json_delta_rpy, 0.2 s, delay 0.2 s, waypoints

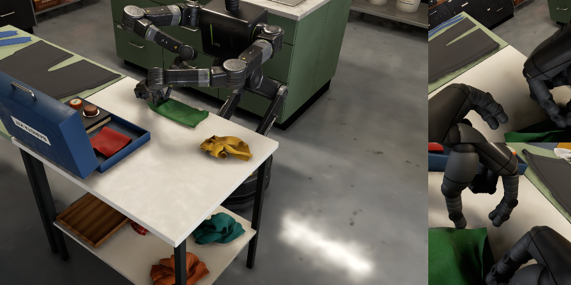R 442 -83 16, 19 12 -97, 65 -76 3, 0, tips 15 40 125, 22 46 124, 6 50 125, -10 43 56, -22 42 51. L 526 -89 42, -24 -8 -97, 12 99 -11, 38, tips 15 -21 125, 24 -73 126, 7 -74 126, -10 -40 66, -22 -39 60. Base. Camera 1666 1048 1044, -65 -45 -61, -59 81 3

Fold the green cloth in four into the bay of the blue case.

{"right": {"position": {"x": -0.8, "y": -0.4, "z": -2.9}, "rotation": {"roll": -0.4, "pitch": -0.1, "yaw": 0.0}, "thumb": {"thumb_x": 2.9, "thumb_y": 22.5, "thumb_z": -9.3}, "index": {"index_x": -2.3, "index_y": -9.1, "index_z": -4.3}, "middle": {"middle_x": -0.5, "middle_y": -10.4, "middle_z": -5.1}, "ring": {"ring_x": 0.2, "ring_y": 0.3, "ring_z": -0.4}, "little": {"little_x": 0.5, "little_y": -0.4, "little_z": 0.4}}, "left": {"position": {"x": -11.2, "y": -7.3, "z": -5.9}, "rotation": {"roll": 1.8, "pitch": 1.2, "yaw": -6.7}, "index": {"index_x": -0.1, "index_y": -0.7, "index_z": 0.3}, "middle": {"middle_x": 0.0, "middle_y": -0.1, "middle_z": 0.0}, "ring": {"ring_x": -0.3, "ring_y": -0.7, "ring_z": -0.4}, "little": {"little_x": 0.2, "little_y": 0.0, "little_z": 0.1}}, "base": {"forward": 0.1, "left": 0.5, "turn_left": 0.0}}
